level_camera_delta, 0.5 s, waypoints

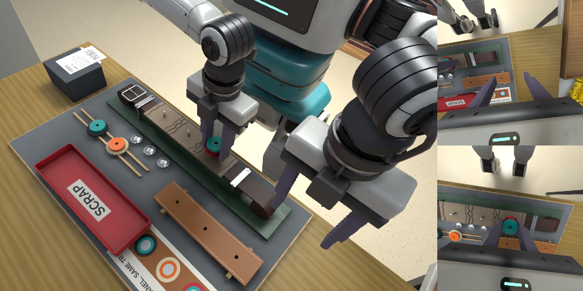R 29 494 370, 0 100 0, 74 0 -68, 39. L 156 400 173, 0 100 0, 74 0 -67, 78. Base. Camera 602, 6 79 60, 100 -7 0

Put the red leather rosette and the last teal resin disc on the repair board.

R498486500500500500497 L500500500 B500500500
